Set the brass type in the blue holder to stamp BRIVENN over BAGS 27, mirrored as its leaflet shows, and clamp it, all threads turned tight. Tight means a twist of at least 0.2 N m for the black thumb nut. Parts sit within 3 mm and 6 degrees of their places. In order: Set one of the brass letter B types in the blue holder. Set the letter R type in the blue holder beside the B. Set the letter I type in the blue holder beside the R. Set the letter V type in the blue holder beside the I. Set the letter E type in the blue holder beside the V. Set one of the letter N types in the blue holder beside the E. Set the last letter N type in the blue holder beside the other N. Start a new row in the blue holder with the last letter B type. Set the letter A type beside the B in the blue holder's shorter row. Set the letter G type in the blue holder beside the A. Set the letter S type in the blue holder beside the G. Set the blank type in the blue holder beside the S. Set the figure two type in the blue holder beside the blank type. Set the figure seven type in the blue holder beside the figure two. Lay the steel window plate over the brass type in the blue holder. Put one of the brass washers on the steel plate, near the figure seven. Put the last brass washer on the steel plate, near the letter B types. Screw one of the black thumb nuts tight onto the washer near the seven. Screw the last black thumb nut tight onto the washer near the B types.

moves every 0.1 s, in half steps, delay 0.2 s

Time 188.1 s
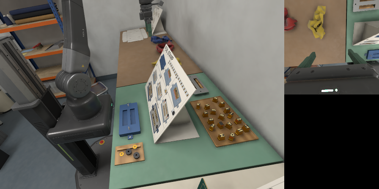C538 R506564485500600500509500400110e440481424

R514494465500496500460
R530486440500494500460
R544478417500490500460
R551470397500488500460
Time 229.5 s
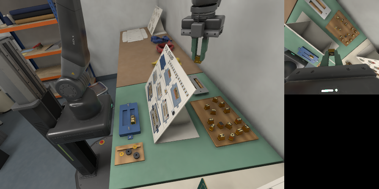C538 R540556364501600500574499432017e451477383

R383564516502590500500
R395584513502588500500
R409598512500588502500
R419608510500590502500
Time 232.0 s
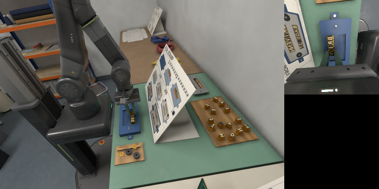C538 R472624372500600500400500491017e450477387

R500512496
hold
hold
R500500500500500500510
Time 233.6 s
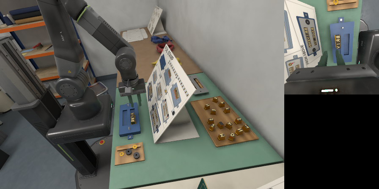C538 R482608371500600500400500493026e433472385

R577388493500510500500
R581390494500510502500
R585394494500510502500
R591400494500510500500
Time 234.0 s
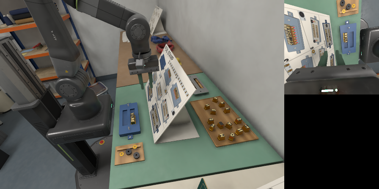C538 R498583370501600500400501499026e424470385

R599408493500510500500
R609424492500512500500
R621456490500512500500
R625494491500510500500
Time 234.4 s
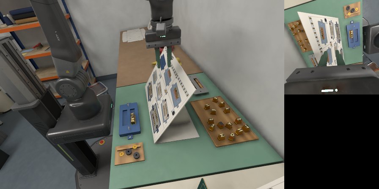C538 R517561368500600500400500507026e431472385

R617544492500510500500
R601582493500510498500
R581608494500510498500
R565620494498510498500
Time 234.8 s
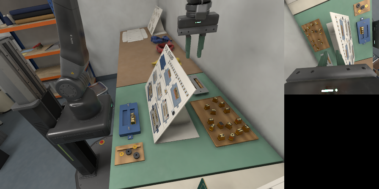C538 R546561366499600500401499516026e460481384

R552628496498510498500
R542632497500510498500
R538634497500510498500
R536634497500510500500
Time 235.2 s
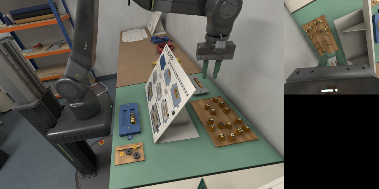C538 R558583365499600500403500522026e474490383

R530626498500510500500
R524614498500510498500
R516582499
R506552498500504498500
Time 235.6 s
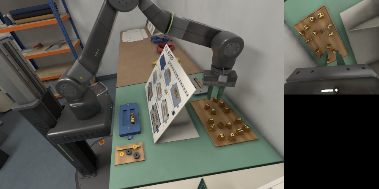C538 R566611365499600500404499530026e490504383

R500522500
R500506500
hold
hold
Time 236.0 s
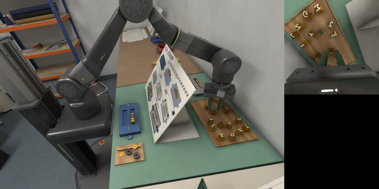C538 R569624364500600500406500533026e496511382

hold
R498506500
R498514500
R498520502
R498520502
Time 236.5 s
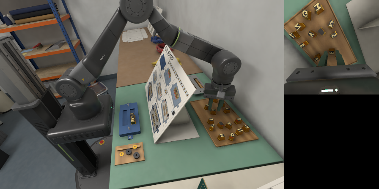C538 R569625364500600500406500533026e496511382

R500514500
R500506500
R498502500
R498500500500500500474
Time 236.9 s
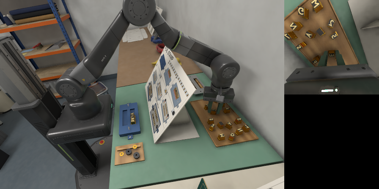C538 R569629364500600500406500533026e498513382

hold
hold
hold
hold
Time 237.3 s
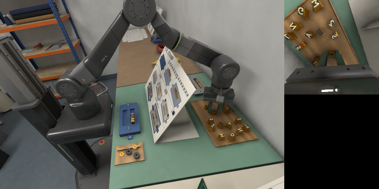C538 R569629364500600500406500533026e498514382

R498498502
hold
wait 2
R496482500
R494460500
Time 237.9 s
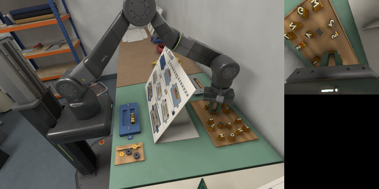C538 R569629364500600500406500533017e498514382

R486426501500496500500
R478398504500488500500
R470378506500468500500
R466370506500448500500
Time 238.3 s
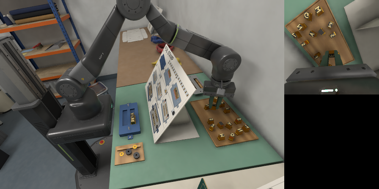C538 R567618364500600500405500531017e494508382

R464368503500432502500
R462368505500420502500
R455370507500414502500
R447372506500414500500
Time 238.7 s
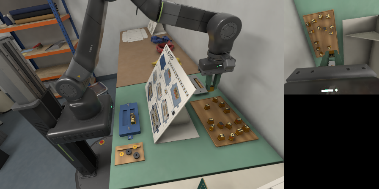C538 R560590365500600500401500489017e479494383

R437378508500414500500
R423390511500412502500
R403418513500412502500
R387450516500412502500
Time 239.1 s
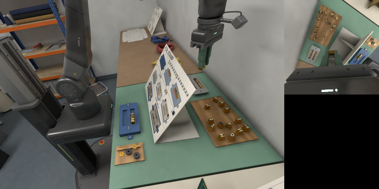C538 R548563367501600500428500431017e462482384

R379496516500414502500
R379540516500414502500
R391574512500414500500
R403592511500414500500
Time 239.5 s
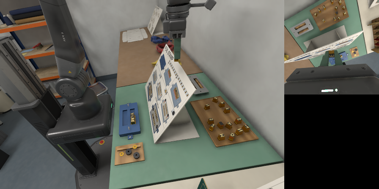C538 R524557370500600500485500401017e439473385

R415604512500414502500
R421610511500414500500
R423610509500414500500
R423608509500414500500
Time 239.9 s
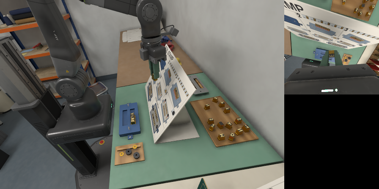C538 R503578373500600500549500413017e426471385

R423608511500414500500
R421606511500414500500
R421598509500420500500
R427584509500430500500
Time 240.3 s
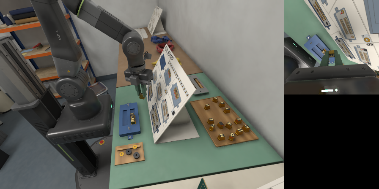C538 R486603375500600500592500460017e429471386

R445560506500450500500
R466536504500468500500
R484516501500484500500
hold
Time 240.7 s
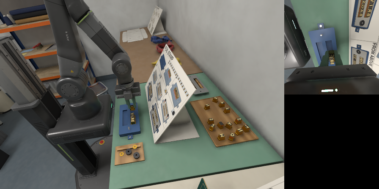C538 R473619376500600500600500505017e441474388

hold
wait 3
R500500500
hold
hold
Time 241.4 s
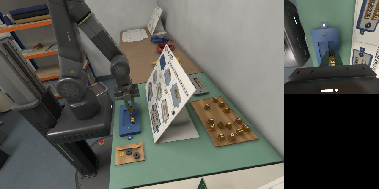C538 R472620376500600500600500510017e443475389

hold
R500508500
R500518498
R500522498
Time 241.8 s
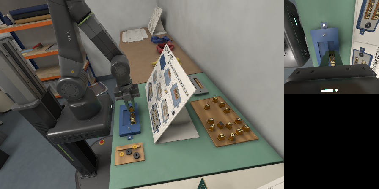C538 R472620376500600500600500510017e443475389

R498520500
R498516500
R500512500
R500512498
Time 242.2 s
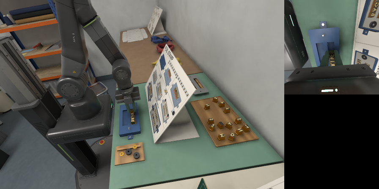C538 R472625376500600500600500509017e450477390

R502512496
R502506496
hold
hold
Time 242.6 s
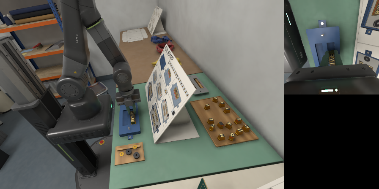C538 R472628376499600500600501510017e455479390

R502502498500500498510
R502502498500500498509
hold
hold
hold
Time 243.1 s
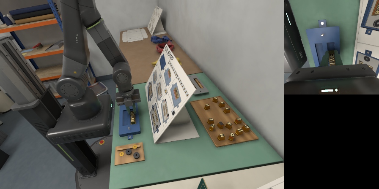C538 R472628375500600500600500510018e455479390

hold
R500490500
R504476498
R517452493
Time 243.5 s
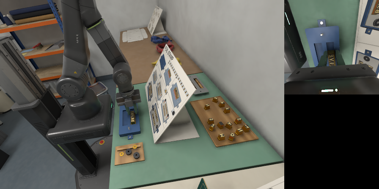C538 R472628375500600500600500510026e456479390

R533424486
R549404481
R562394478
R570390475500498502500
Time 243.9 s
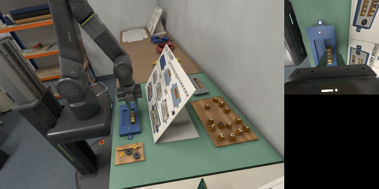C538 R476618374500600500600500510026e442474387

R574390473500496502500
R574394473
R576394473500498500500
R580396472500496500500
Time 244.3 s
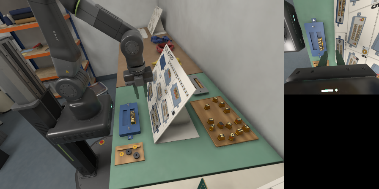C538 R491594368500600500599500511026e427471385

R582400470
R588406468500498500500
R595412467500496500500
R603428463
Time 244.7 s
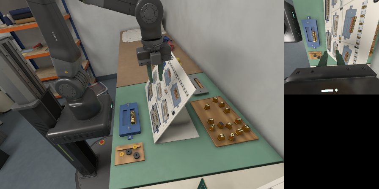C538 R508571362500600500599500513026e428471384

R611450458498498500500
R617486456498496500500
R615528458500496500500
R607564461
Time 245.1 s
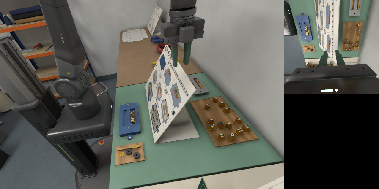C538 R529555354500600500599500515026e444475381

R593588466500498498500
R578604471500496498500
R568614475
R562620478498496498500
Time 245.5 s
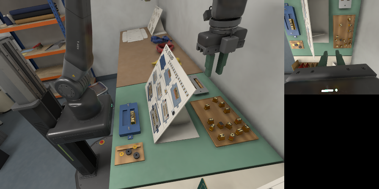C538 R553566345499600500598501517026e468486376

R556624480
R555624482500498498500
R556624480500496498500
R556618480
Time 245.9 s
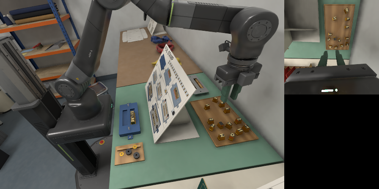C538 R568594340499600500598501520026e489504370

R553608482500498500500
R543586485
R529558490500498498500
R516530495
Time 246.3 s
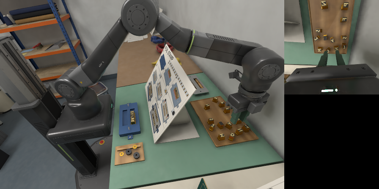C538 R579616336499600500598501522026e500519367

R506512498
hold
R498500502
hold
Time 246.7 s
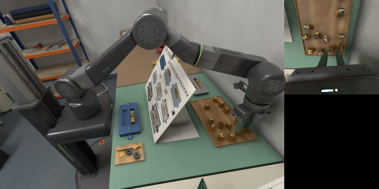C538 R583624334500600500597500523026e505527366

hold
hold
hold
R498498504
R496496504
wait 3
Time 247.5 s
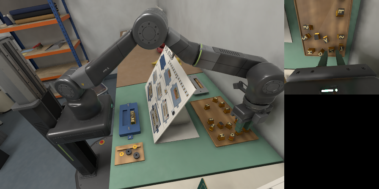C538 R583624334500600500597500523026e505527366

R500506502
R500514502
R498520502
R498520502
R498514502
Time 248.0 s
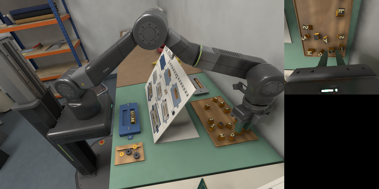C538 R583626334500600500597500523026e505528366

R498506502
R498502502
hold
R498498502498500500474
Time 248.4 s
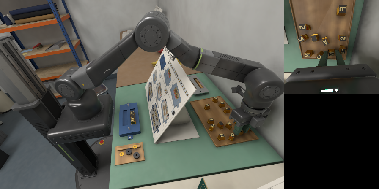C538 R583629334500600500597500523026e506529366

hold
hold
hold
hold
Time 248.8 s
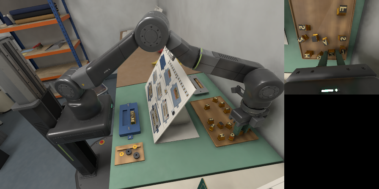C538 R583630334500600500597500523018e506529366

hold
R496480502
R492460503
R479430509500504500500
R465406516500510500500
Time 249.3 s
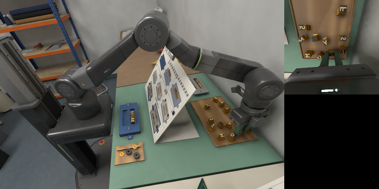C538 R583628334500600500597500523017e506528366

R452386521500524500500
R446380522500540500500
R442378524502556502500
R440380524502566502500
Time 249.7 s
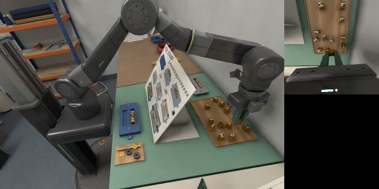C538 R576610337500600499599500514017e497514369

R438382526500572500500
R436382528500574500500
R430386529500574502500
R424392533502574502500
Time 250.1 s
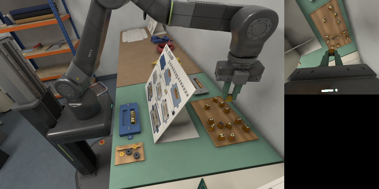C538 R564584342501600500594499467017e481496373

R413402536502574502500
R403418539500574502500
R390454546500574500500
R382490550500574500500
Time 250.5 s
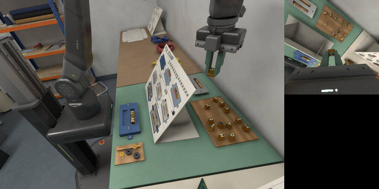C538 R548560349500600500563500422017e461482378

R385528546500572502500
R393558545502572502500
R403580539502574500500
R409590536500574500500
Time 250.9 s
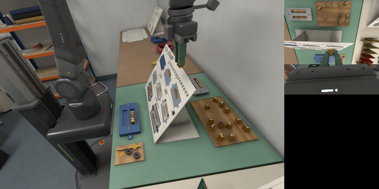C538 R523557359500600499512499401017e437473383

R417598534500572500500
R422602533500572500500
R424604531502574500500
R426604531502574500500
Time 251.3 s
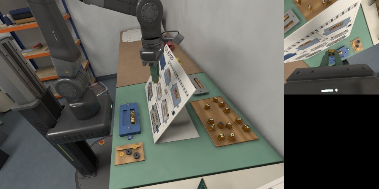C538 R503577367500600499458500409017e426471384

R426604531500572500500
R424602531500572500500
R426594529500568500500
R432582527500560500500
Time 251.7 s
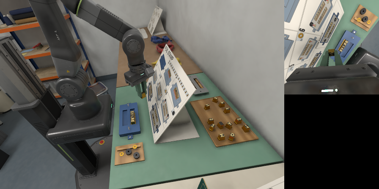C538 R487601374500600500417500445017e429471386

R450558521500542500500
R469532512502526500500
R484514505502512500500
hold
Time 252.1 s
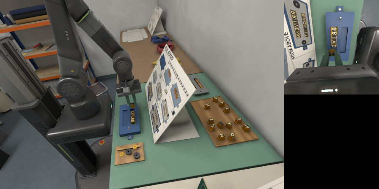C538 R473618379500600499401500485017e440474390

hold
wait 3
R502500498
hold
R500500500
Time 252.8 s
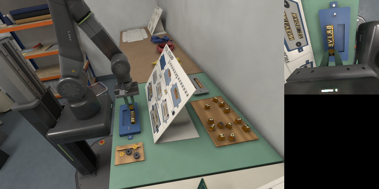C538 R471620380500600500400500490017e442474391

hold
hold
R498510498
R498518496
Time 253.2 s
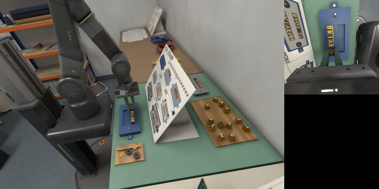C538 R471620380500600500400500490017e443475391

R500522498
R498520500
R498516500
R500512500500502498500
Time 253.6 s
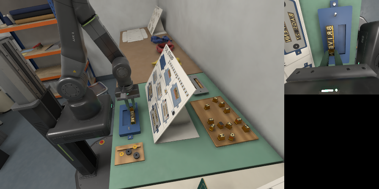C538 R471624380499600500400499490017e448476392

R502512498
R502512496
hold
hold
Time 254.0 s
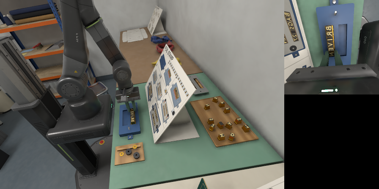C538 R471627379500600500400500491017e454479393

hold
R500502498500500500510
R500502498500500500509
hold
hold
